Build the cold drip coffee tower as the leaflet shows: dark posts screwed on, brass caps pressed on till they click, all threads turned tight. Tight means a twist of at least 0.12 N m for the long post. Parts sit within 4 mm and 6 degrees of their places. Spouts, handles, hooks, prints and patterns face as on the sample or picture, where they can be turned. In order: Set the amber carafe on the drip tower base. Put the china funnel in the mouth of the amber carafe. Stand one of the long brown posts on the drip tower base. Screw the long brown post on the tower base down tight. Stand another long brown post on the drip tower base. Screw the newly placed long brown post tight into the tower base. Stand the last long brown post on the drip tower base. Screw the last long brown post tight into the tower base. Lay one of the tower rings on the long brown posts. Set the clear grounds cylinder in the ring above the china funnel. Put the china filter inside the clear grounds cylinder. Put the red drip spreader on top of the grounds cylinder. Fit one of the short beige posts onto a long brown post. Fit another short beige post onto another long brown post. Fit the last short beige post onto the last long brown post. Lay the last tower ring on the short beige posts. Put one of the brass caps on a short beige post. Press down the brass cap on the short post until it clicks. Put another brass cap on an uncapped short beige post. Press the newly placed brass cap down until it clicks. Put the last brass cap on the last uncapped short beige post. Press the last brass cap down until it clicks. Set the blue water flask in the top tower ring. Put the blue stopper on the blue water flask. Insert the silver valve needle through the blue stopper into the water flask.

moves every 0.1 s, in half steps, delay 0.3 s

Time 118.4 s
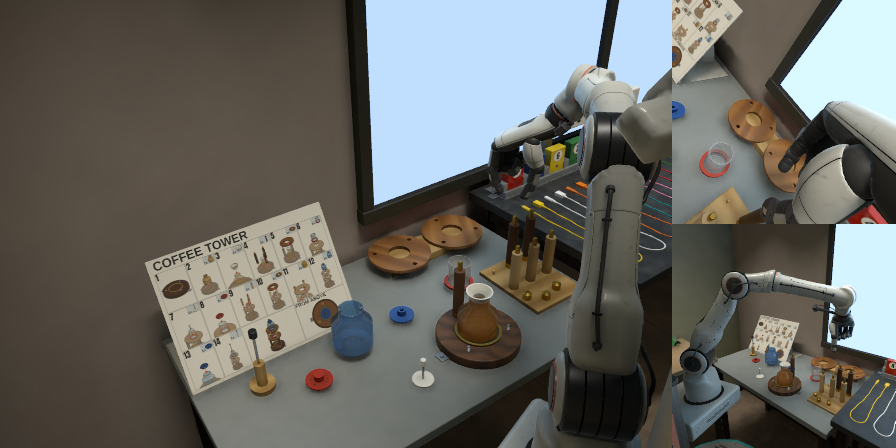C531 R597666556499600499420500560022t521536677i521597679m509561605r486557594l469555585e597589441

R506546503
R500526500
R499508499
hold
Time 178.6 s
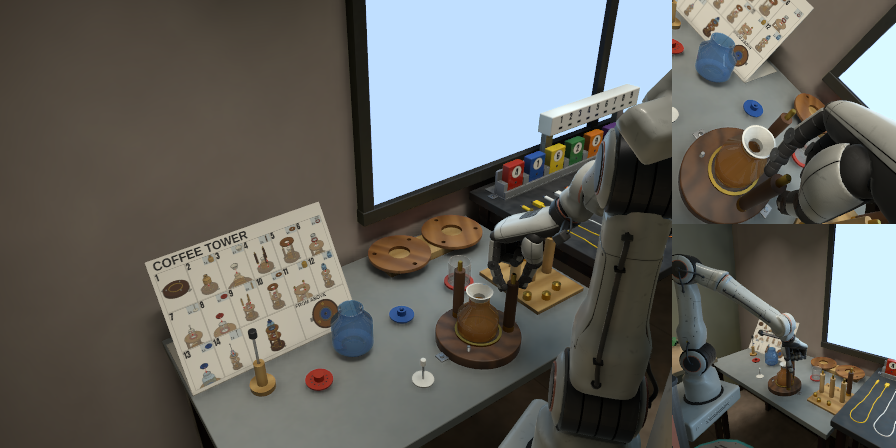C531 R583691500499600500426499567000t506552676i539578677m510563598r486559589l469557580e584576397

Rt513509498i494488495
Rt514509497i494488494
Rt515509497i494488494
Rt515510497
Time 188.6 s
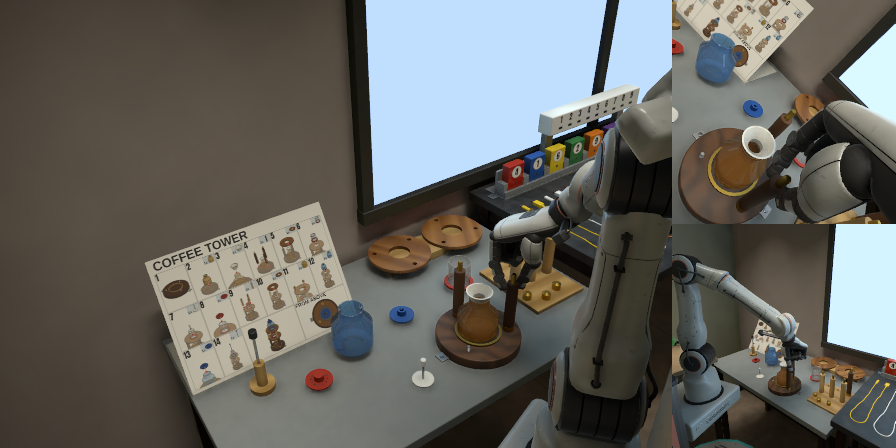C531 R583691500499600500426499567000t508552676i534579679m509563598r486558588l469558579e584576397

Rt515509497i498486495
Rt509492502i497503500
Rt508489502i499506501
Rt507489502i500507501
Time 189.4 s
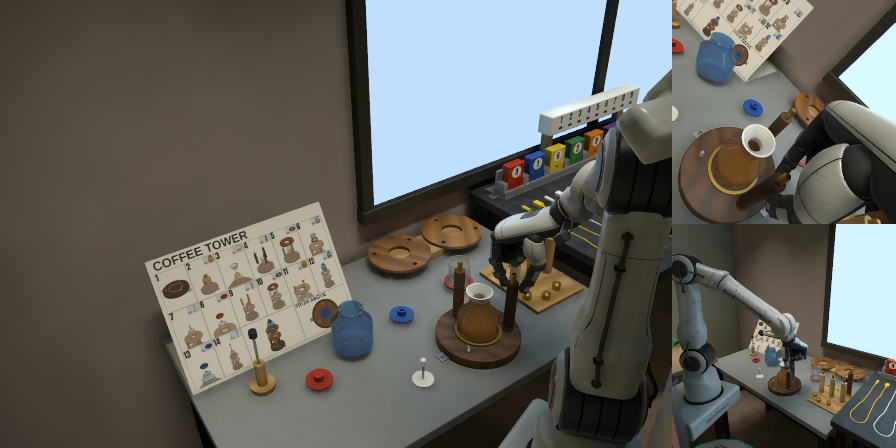C531 R583691500499600500426499567012t520541677i523586678m510563599r486558588l469558580e584576397

Rt493509500i507491499
Rt503511499i499489498
Rt511514499i493486496
Rt512513498i492484495
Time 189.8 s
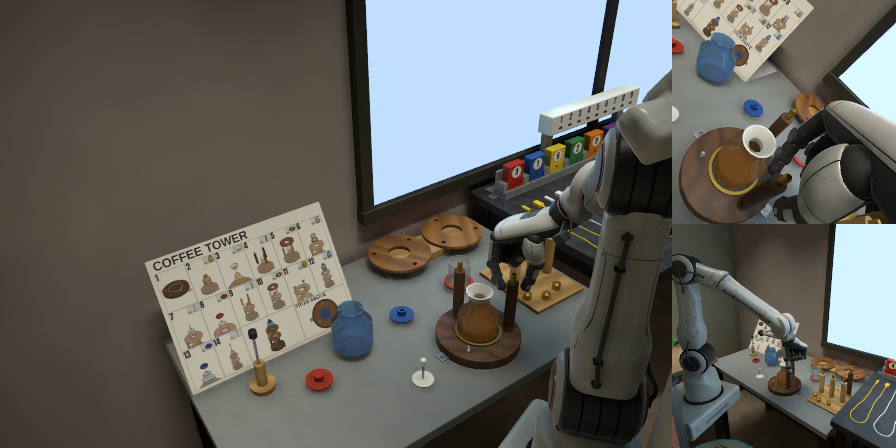C531 R583691500499600500426499567007t505544677i537583678m509563599r486558588l469558580e584576397

Rt513507500i494488496
Rt513506499i494488495
Rt514507498i493488494
Rt514507498i493488494
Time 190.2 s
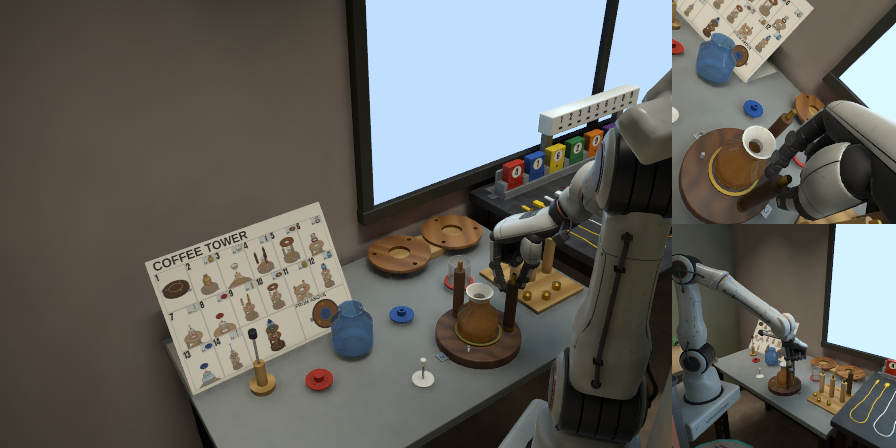C531 R583691500499600500426499567000t506553677i537577679m509563599r486558588l469558580e584576397

Rt515508497i494488494
Rt515508497i494487494
Rt515509497r500500501
Rt515509497i497486495
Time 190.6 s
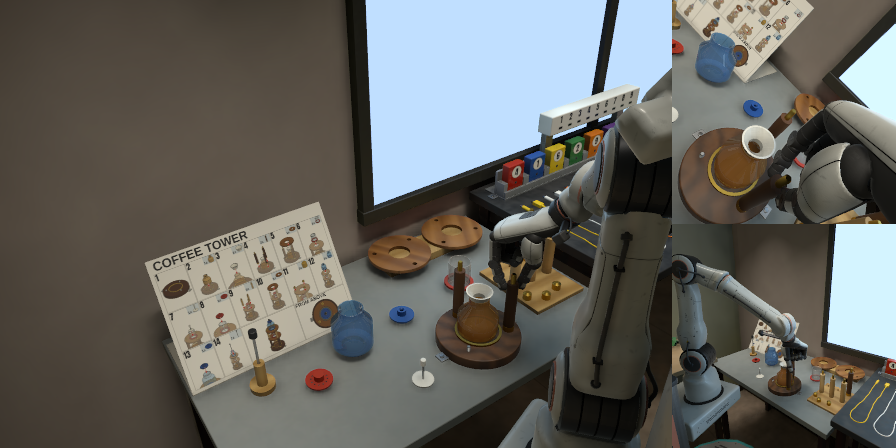C531 R583691500499600500426499567000t509552676i532580679m509563599r486558588l469558580e584576398

Ri499487495
Rt508490502i498504500
Rt507487502i499508500
Rt505489502i501507501
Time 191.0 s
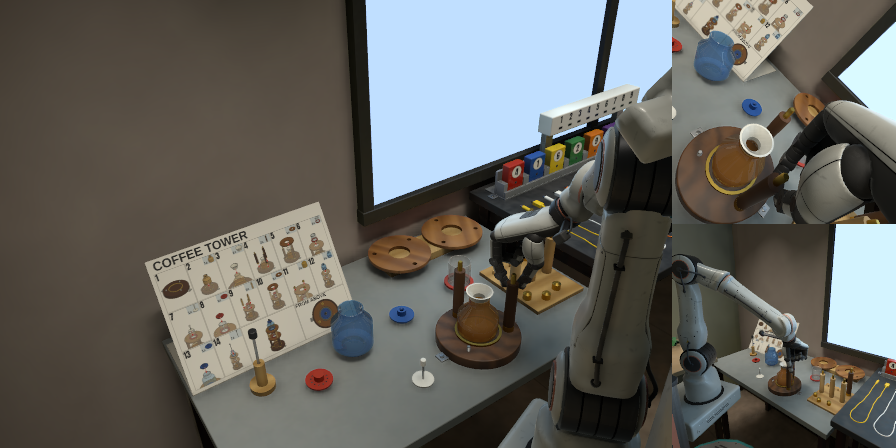C531 R584692501499600500426499567000t512552675i525581678m509563599r486558589l469558580e585576398

Rt496497500i507502500
Rt488503500i513497500
Rt485508500i514493500
Rt489510500i509492500
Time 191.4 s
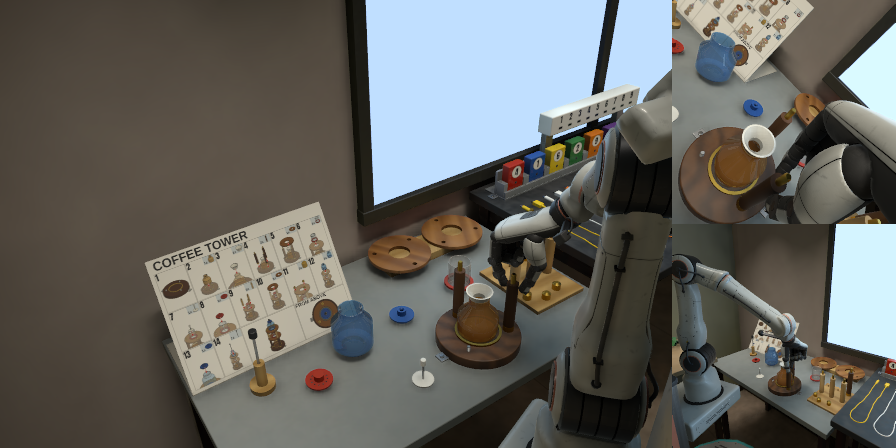C531 R583691500499600500426499567014t519540677i523587678m510563599r486558589l469558580e584576397

Rt499510500i502490499
Rt508513499i495487497
R500500500t512514498i492484495
Rt512507500i493488496
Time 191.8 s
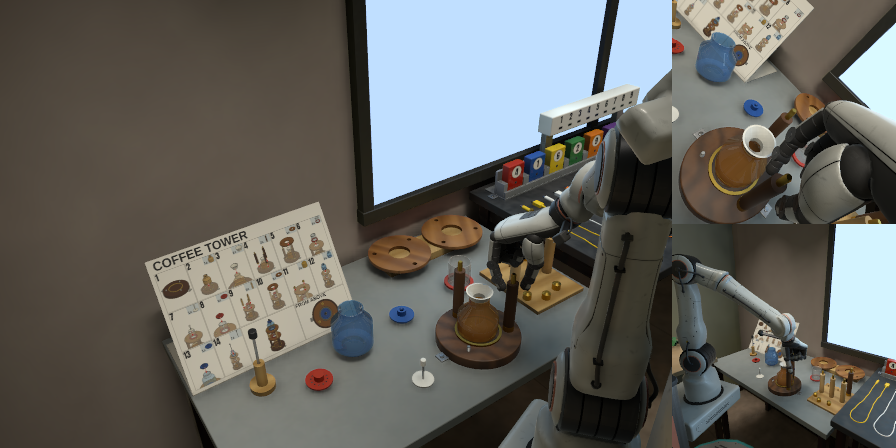C531 R583691500499600500426499567005t503546677i539581678m509563599r486558589l469558580e584576397

Rt512506499
Rt514507499i494488495
Rt514507498i493488494
Rt514507498i493488494
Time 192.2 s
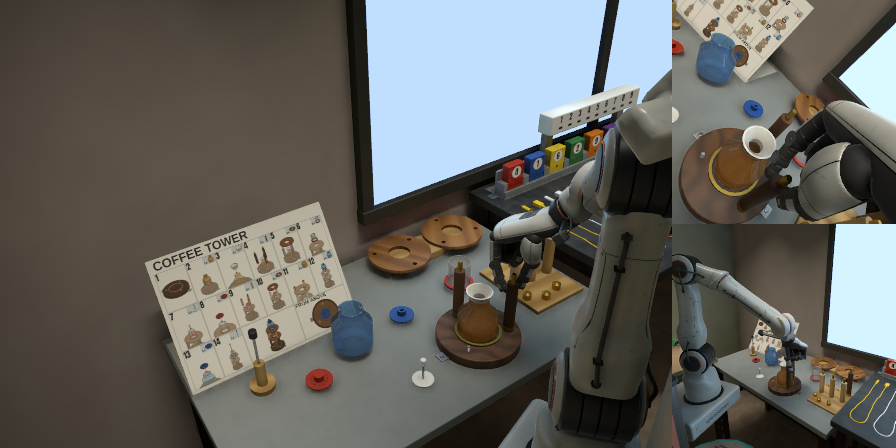C531 R583691500498600500426499567000t506553677i537577679m509563599r486558589l469558580e584576397

Rt515508497i493487494
Rt515509497i495487494
Rt515509497i496486495
Rt515509497i499487495
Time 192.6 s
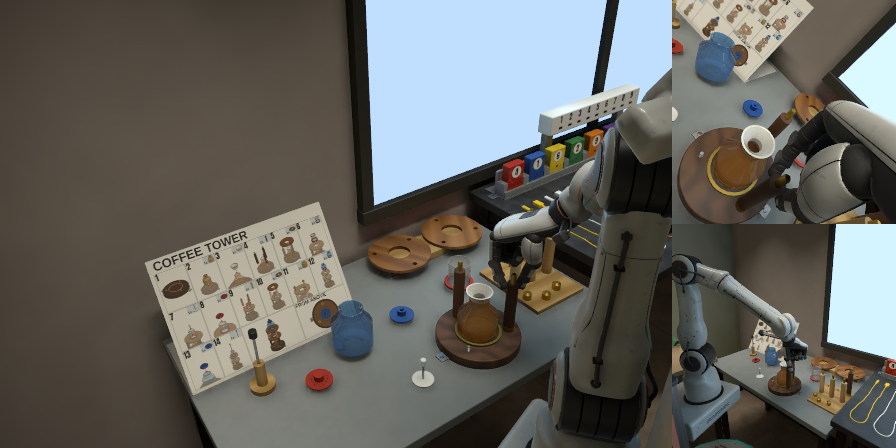C531 R583691501499600500426499567000t509552676i531580678m509563599r486558589l469558580e584576398

Rt508491501i498503500
Rt507488502i499507500
Rt507489502i500507500
Rt498496500i504504500
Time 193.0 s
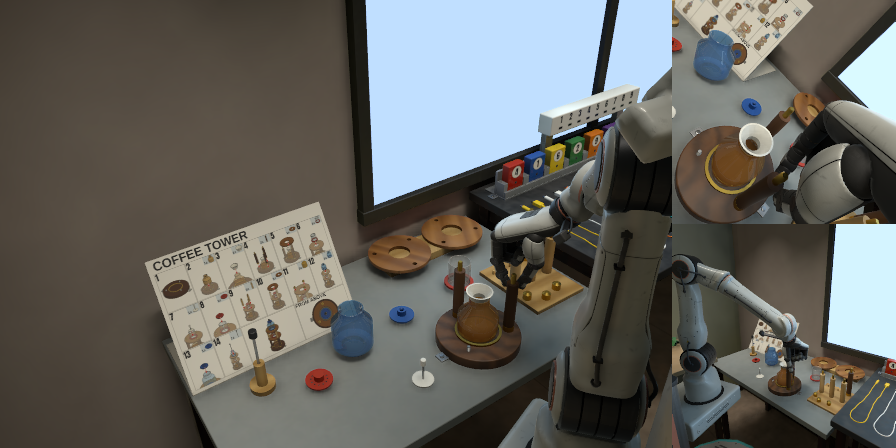C531 R584692501499600500426499567000t513552675i523580677m509563599r486558589l469558580e585576398

Rt490501500i510499500
Rt485506500i514494500
Rt487509500i513492500
Rt495510500i506491500
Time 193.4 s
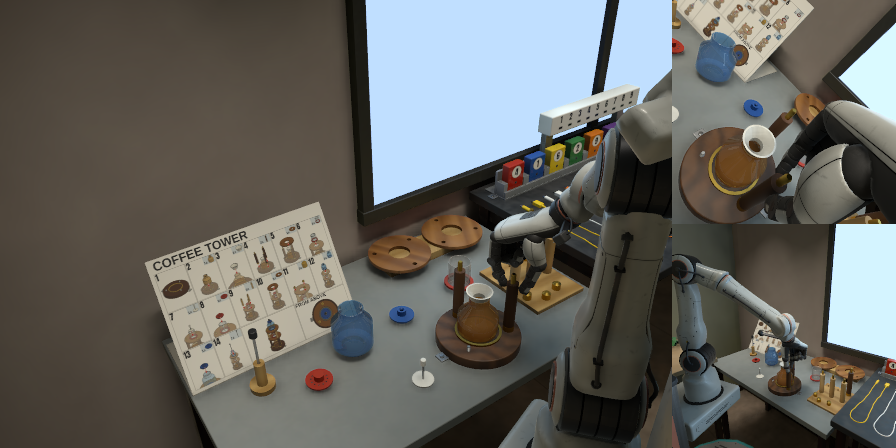C531 R583691500499600500426499567014t519540677i524587677m510563599r486558589l469558580e584576397

Rt504512500i497489498
Rt511514499i492485496
Rt513508500
Rt513506499i494488495
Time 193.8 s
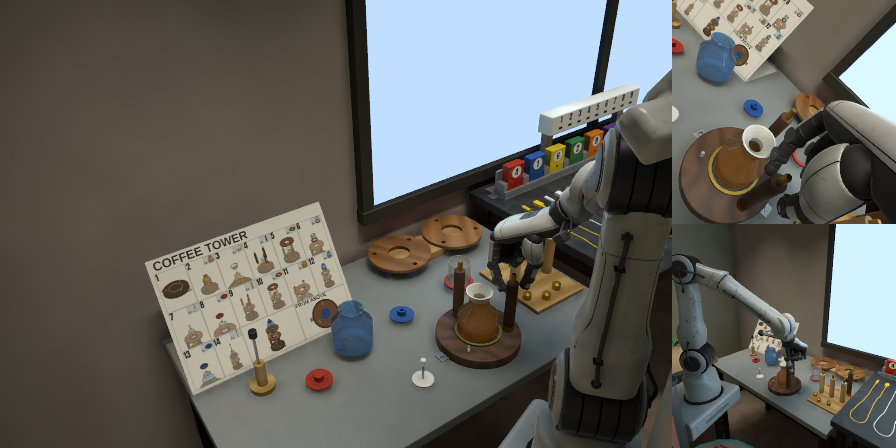C531 R583691500499600500426499567002t503548677i540579678m509563599r486558589l469558580e584576397

Ri494489495
Rt514507498i494488494
Rt514507497i493488494
Rt515508497i493488494
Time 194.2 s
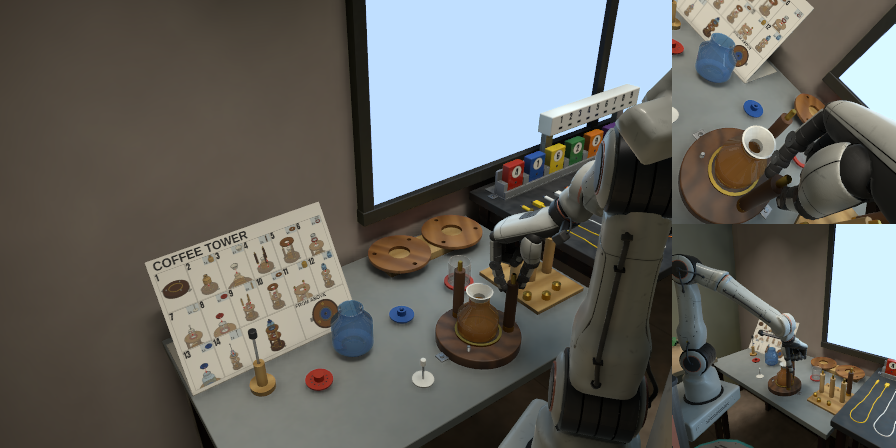C531 R583691500499600500426499567000t507553677i537578679m509563599r486558589l469558580e584576397

Rt516508497i494487494
Ri495487494
Rt515509497i497487495
Rt509492502i497503501
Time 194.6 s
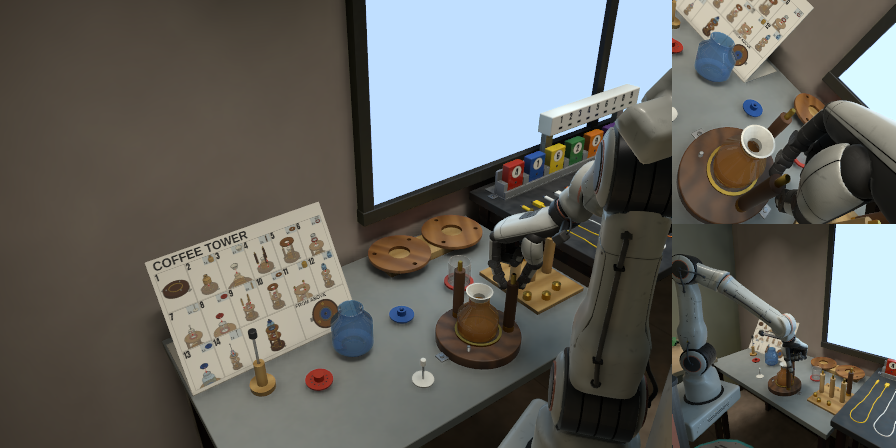C531 R583692501499600500426499567000t509552675i530581678m509563599r486558589l469558580e584576398

Rt508489502i499506501
Rt507488502i500507501
Rt501495500i502504500
Rt493500500i508501500
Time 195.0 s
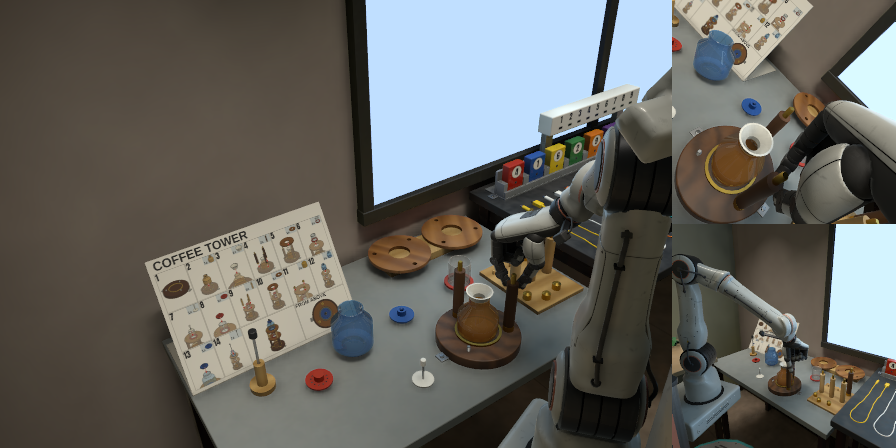C531 R584692501499600500426499567000t513551675i523581677m509563599r486558589l469558580e585576398

Rt486505500i513496500
Rt485509500i514492500
Rt490509500i508491500
Rt501510500i500490498
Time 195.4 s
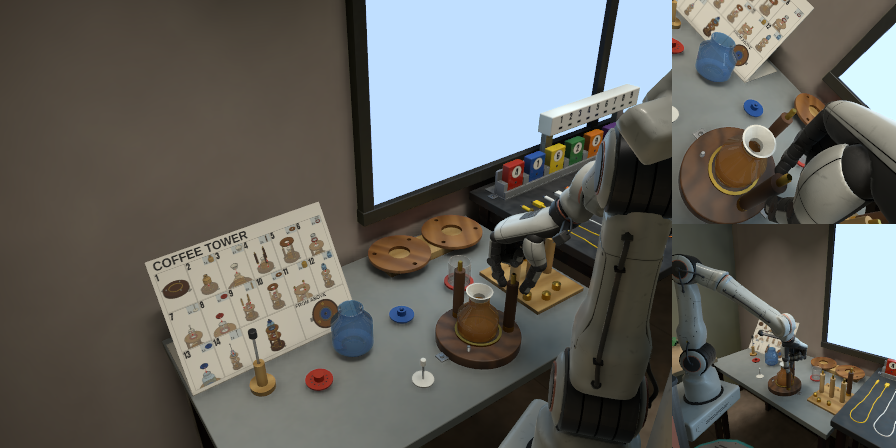C531 R583691500499600500426499567015t517539677i526587678m509563599r486558589l469558580e584576397

Rt509513499i494487496
Rt513514498i492484494
Rt512507499i493488496
Rt512506499
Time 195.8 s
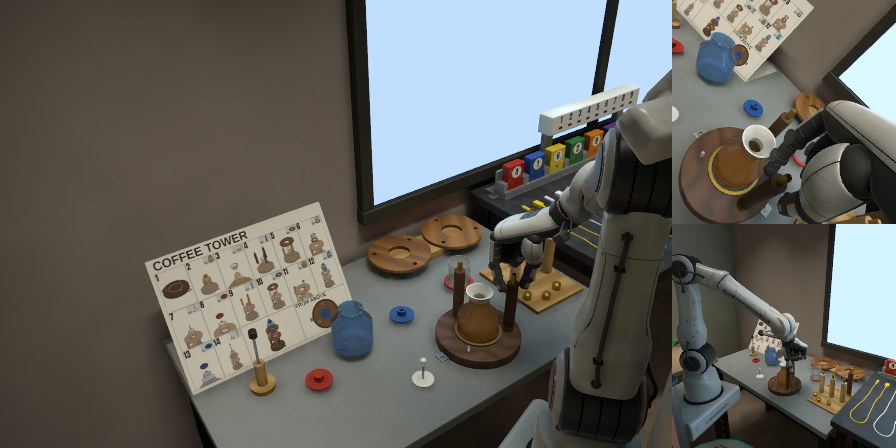C531 R583691500499600500426499567000t503550677i539578678m509563599r486558589l469558580e584576397

Rt513506499i494488495
Rt514507498i494488494
Rt515508497i493487494
Rt516509497i493487494
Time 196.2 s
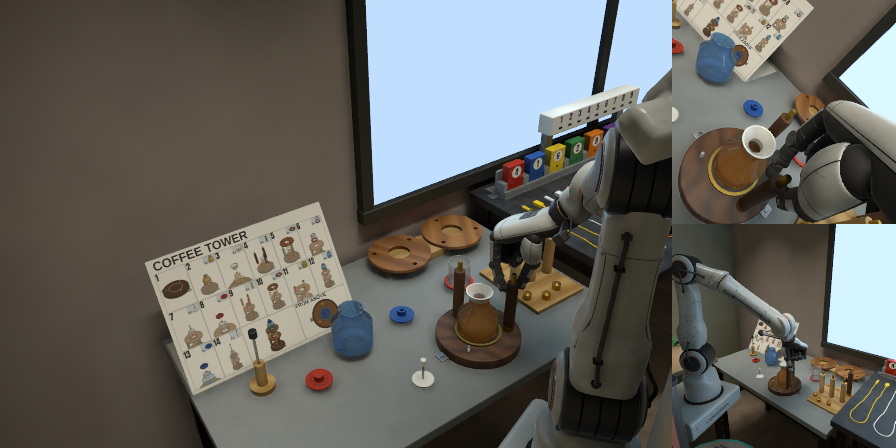C531 R583691500499600500426499567000t507553677i536579679m509563599r486558589l469558580e584576398

Rt515509497i494486494
Rt515509497i496486494
Rt514509497i499487495
Rt508491502i499504501
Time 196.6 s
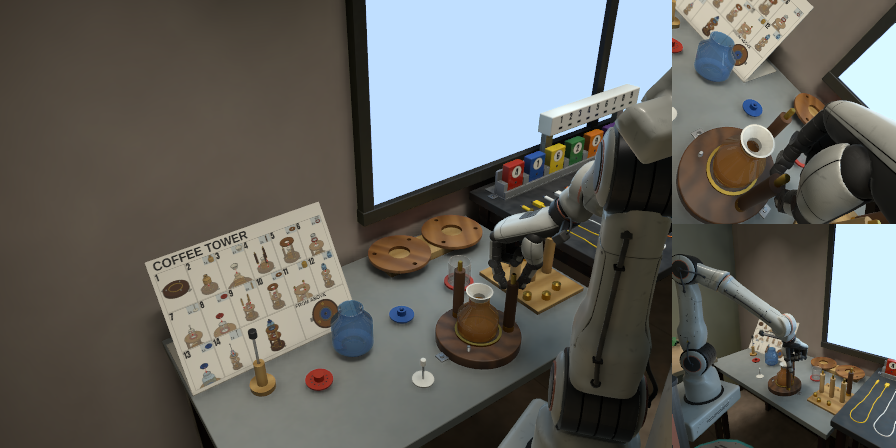C531 R583692501499600500426499567000t510552675i529581678m509563599r486558589l469558580e584576398

Rt507488502i499508501
Rt506489502i500508501
Rt497496500i506503500
Rt489502500i512498500
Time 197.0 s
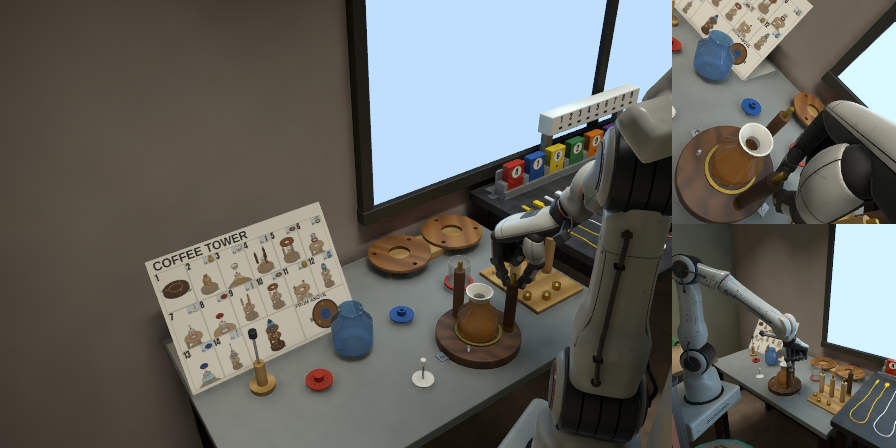C531 R584692501499600500426499567000t513550675i523580677m509563599r486558589l469558580e585576398

Rt485507500i515493500
Rt487509500i511492500
Rt496510500i503491499
Rt507512499i496488497
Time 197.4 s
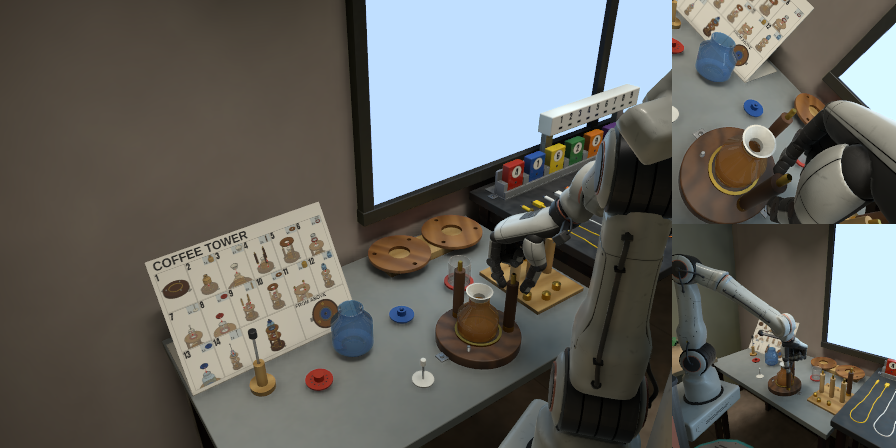C531 R583691500499600500426499567014t514540677i529587678m509563599r486558589l469558580e584576397

Rt512514498i492485495
Rt513507500i493488496
Rt513507500
Rt513507499i494488495
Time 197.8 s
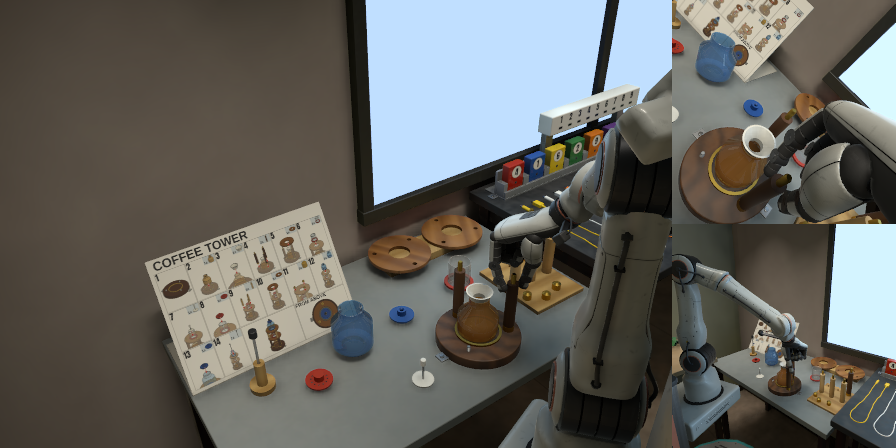C531 R583691500499600500426499567000t505552677i539578678m509563599r486558589l469558580e584576397

Rt513507498i494488494
Rt514508497i493488494
Rt515508497i493487494
Rt515509497i494486494
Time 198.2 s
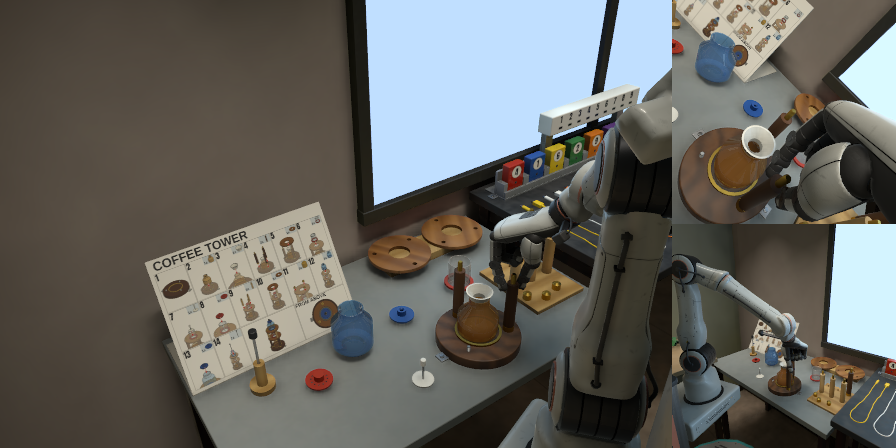C531 R583691500499600500426499567000t508552677i535579679m509563599r486558589l469558580e584576397

Rt515510497i496486495
Rt514510497i498487495
Rt509492501i498503500
Rt507489502i499506500
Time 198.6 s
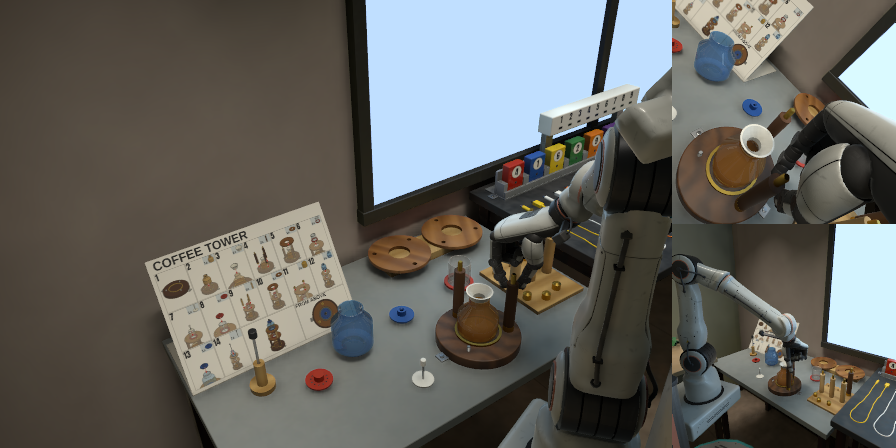C531 R584692501499600500426499567000t511551675i527581678m509563599r486558589l469558580e585576398

Rt507488502i500507500
Rt500495500i503504500
Rt491500500i509500500
Rt486506500i514495500
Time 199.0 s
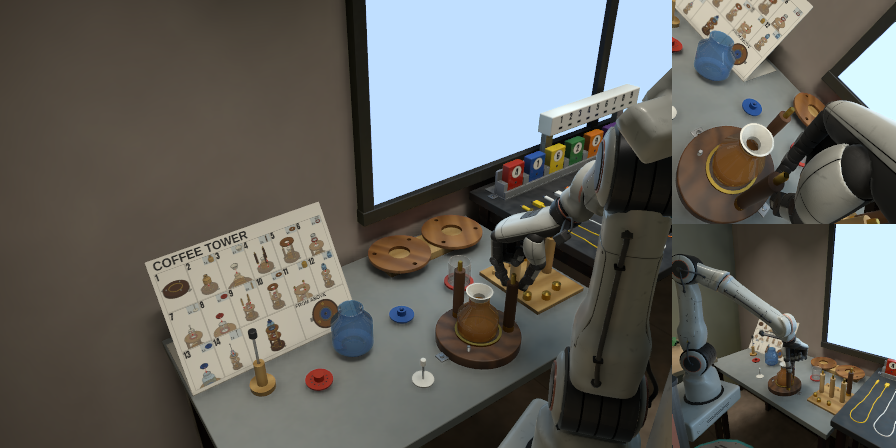C531 R584692500499600500426499567008t517544676i522584678m510563599r486558589l469558580e584576398

Rt486509500i514492500
Rt493509500i507492500
Rt502511499i498490498
Rt510514499i493486496
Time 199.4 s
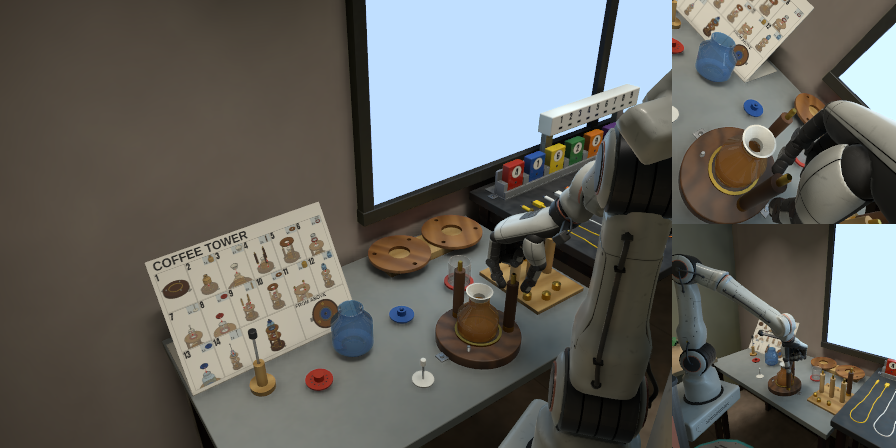C531 R583691500499600500426499567012t510541677i532585678m509563599r486558589l469558580e584576397

Rt512513498i492484495
Rt513507500i494488496
Rt513507499i494488495
Rt513507499i493488495
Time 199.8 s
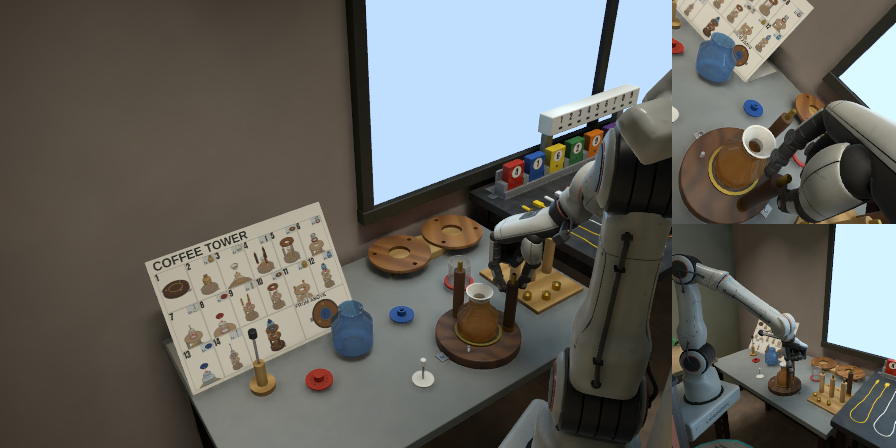C531 R583691500499600500426499567000t506553677i538578678m509563599r486558589l469558580e584576397

Rt514507497i493488494
Rt515508497i493487494
Rt515509497i494487494
Rt515509497
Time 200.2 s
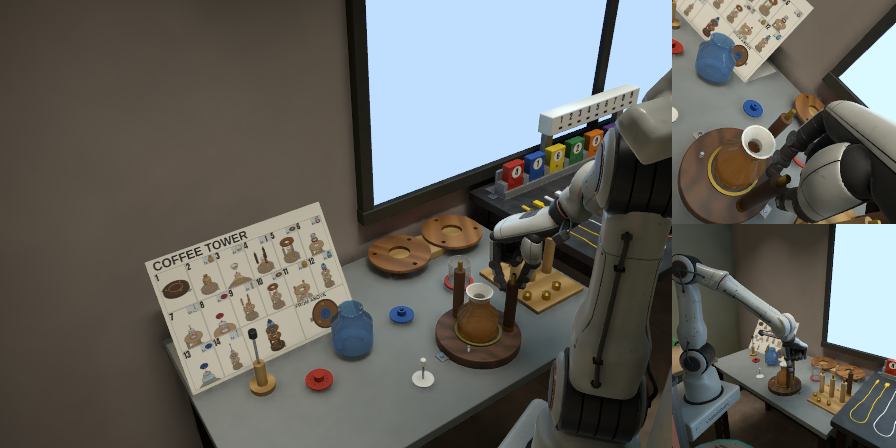C531 R583691500499600500426499567000t508552677i535579679m509563599r486558589l469558580e584576398

Rt515510497i497487495
R497498492
Rt508490502i498504500
Rt507487502i500508501
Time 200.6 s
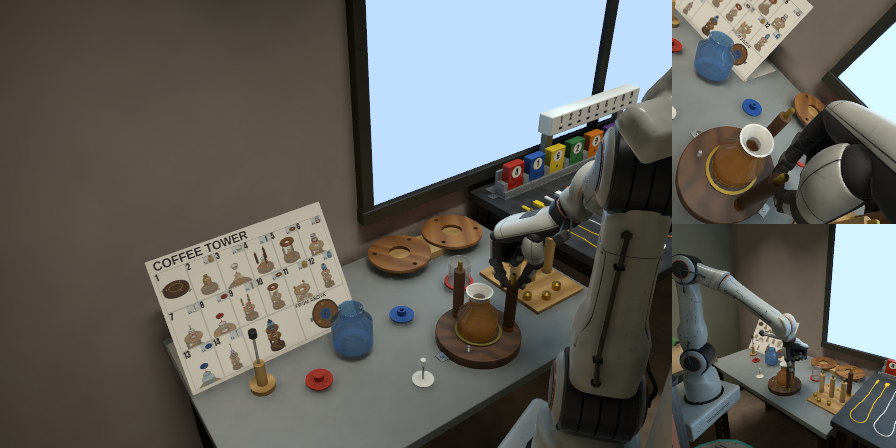C531 R584692501499600500426499567000t511552675i526581678m509563599r486558589l469558580e585576398

Rt505488502i501507501
Rt496497500i507502500
Rt488503500i512497500
Rt485508500i514493500
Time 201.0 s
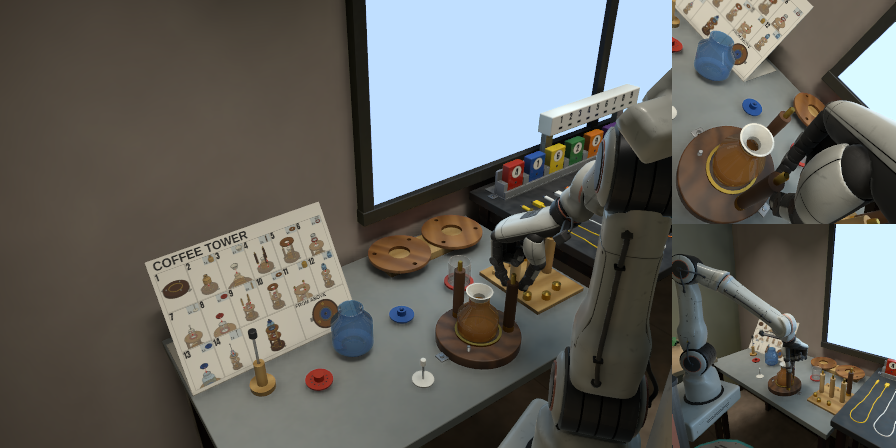C531 R584692500499600500426499567010t518543676i523584678m510563599r486558589l469558580e584576398

Rt489510500i510492500
Rt498510500i502491499
Rt508513499i495487496
Rt513514498i492484495
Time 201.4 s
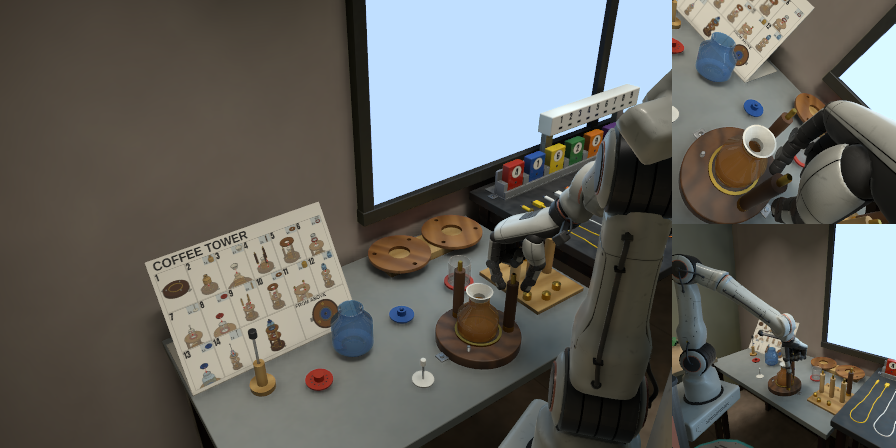C531 R583692500499600500426499567010t507543677i535584678m509563599r486558589l469558580e584576397

Rt513507500i493488496
Rt513507499
Rt513506499i494489495
Rt514508498i494488494
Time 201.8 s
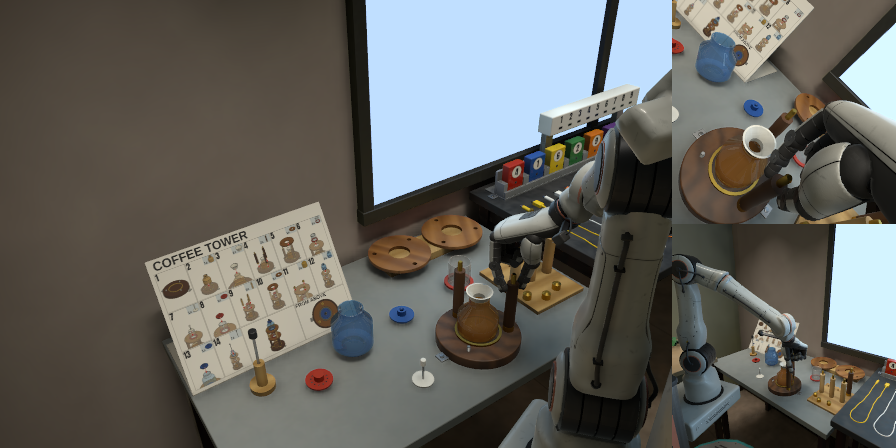C531 R583692500499600500426499567000t506553677i538577678m509563599r486558589l469558580e584576397

Rt514508497i493488494
Rt515508497i493487494
Rt516509497
Ri497486494
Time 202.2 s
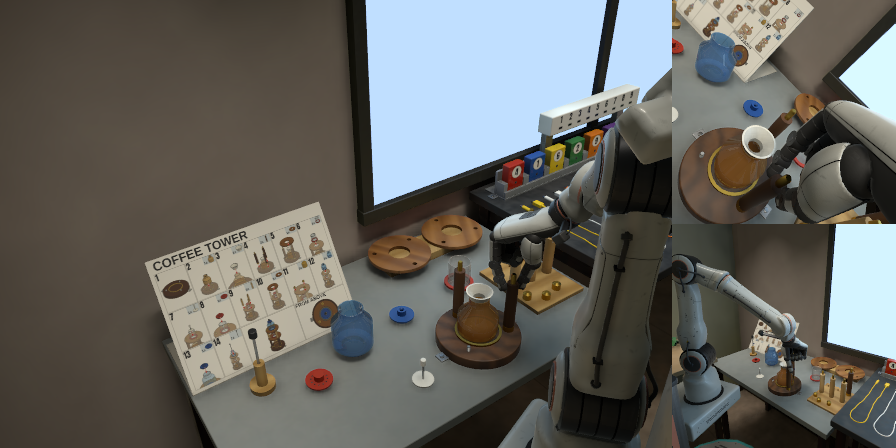C531 R583692500499600500426499567000t508552676i534579679m509563599r486558589l469558580e584576398

Rt515510497i498487495
Rt509492502i497503500
Rt508488502i499507501
Rt507488502
